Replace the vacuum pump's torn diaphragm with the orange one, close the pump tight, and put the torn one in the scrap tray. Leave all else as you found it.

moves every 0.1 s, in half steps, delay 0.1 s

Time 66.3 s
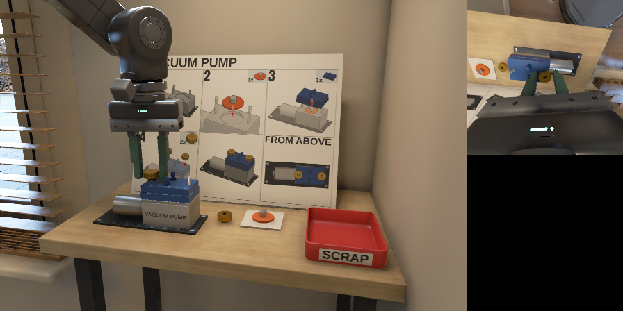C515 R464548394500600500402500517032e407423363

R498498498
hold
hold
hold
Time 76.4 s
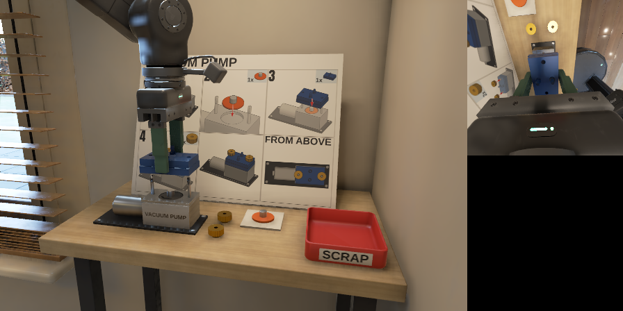C515 R474539391500600500478500403053e409423360

R565486464
R585496453
R596498448500500500500
R596504448
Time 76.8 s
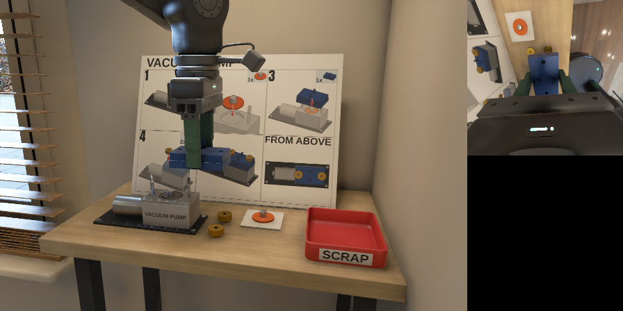C515 R492538382500600500478500403053e420427358

R587514451
R565536462
R546560474
R524582487
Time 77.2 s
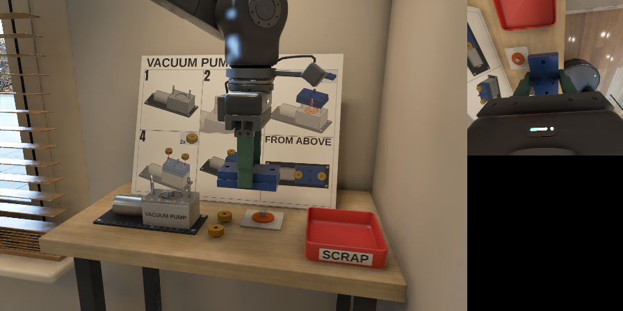C515 R507544374499600500478500403053e430434356

R507592495
R498578500
R498554500
R496536499
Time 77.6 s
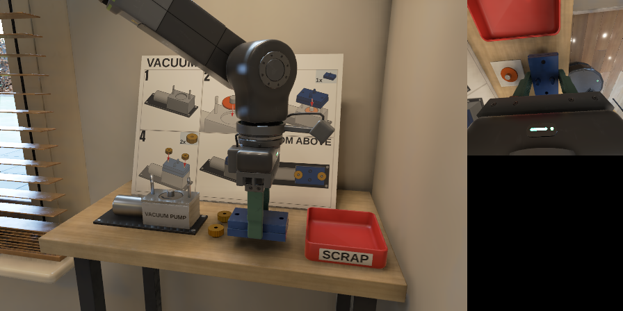C515 R509563373500600500478500403053e440444359

R496526499500500500513
hold
R498500502
hold
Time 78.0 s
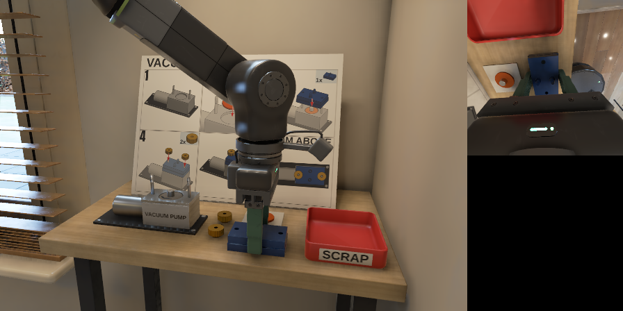C515 R509567373500600500478500403053e442446360

R498498500
hold
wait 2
R498484500
R498466500
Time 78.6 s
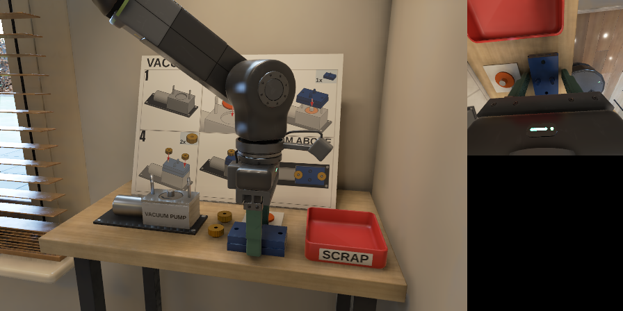C515 R509567373500600500478500403066e441445360

R496438499
R494418501500500500462
R483416508
R467428518
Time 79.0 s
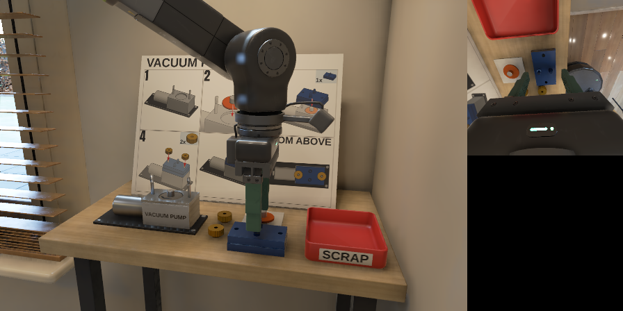C515 R508552373500600500478500403066e434437357

R446448529
R424470539
R409486547
R402496552
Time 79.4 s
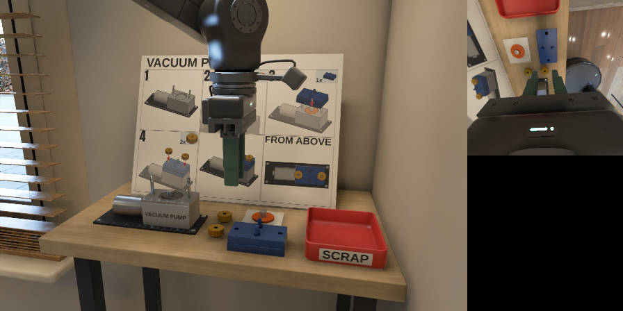C515 R495543380500600500478500403028e422429359

R405502550
R414502543
R437500532
R461498519
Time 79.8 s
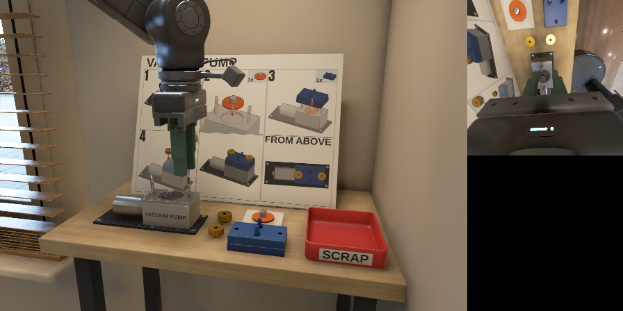C515 R475543390500600499478499403028e411424361

R483500508502500500500
hold
hold
R498512498
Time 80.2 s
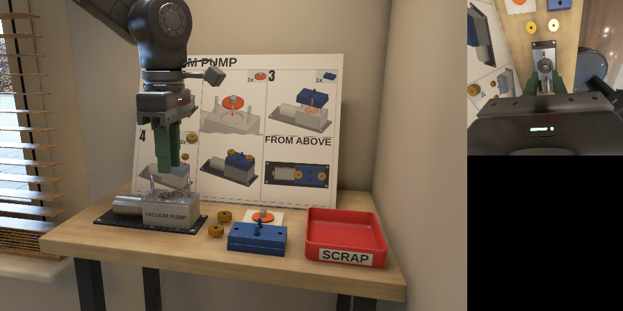C515 R472543392500600500478500403028e410423362

R498526500
R498538500
R498542498
R498536498
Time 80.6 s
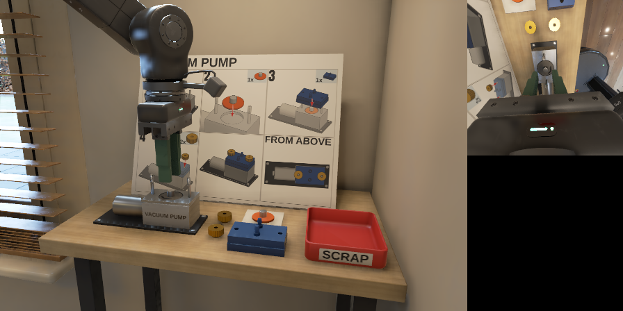C515 R472550392500600500478500403028e413426365

R498526500
R498512500
hold
hold
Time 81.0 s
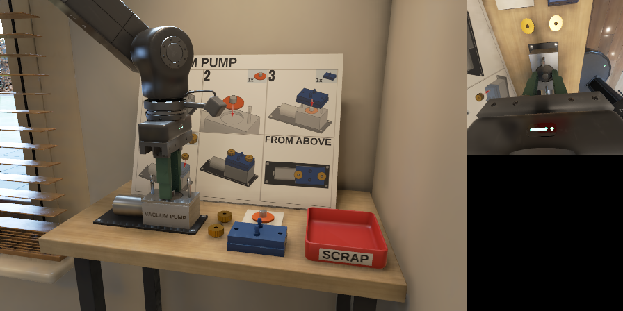C515 R472555392500600500478500403028e415428366

R498498500500500500472
hold
hold
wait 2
R500500498
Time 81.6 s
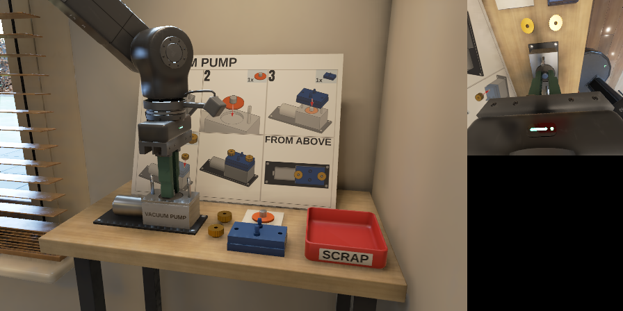C515 R472555392500600500478500403011e415428366

hold
hold
hold
R498484500
R498466500
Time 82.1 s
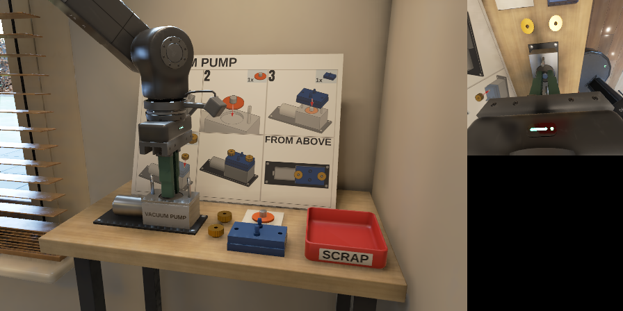C515 R472554392500600500478500403010e415428365

R500444498
R504430497
R519444492
R542468487
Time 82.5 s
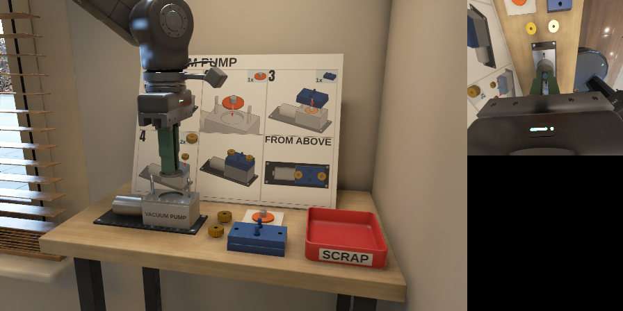C515 R473542392500600500478500403010e410424362

R573488481
R598498474
R613504470
R617504469
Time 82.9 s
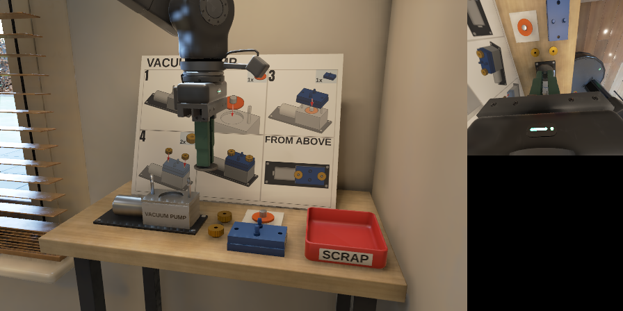C515 R495540387499600500478500403010e422430361

R617504467
R617504467
R617504469
R613508470
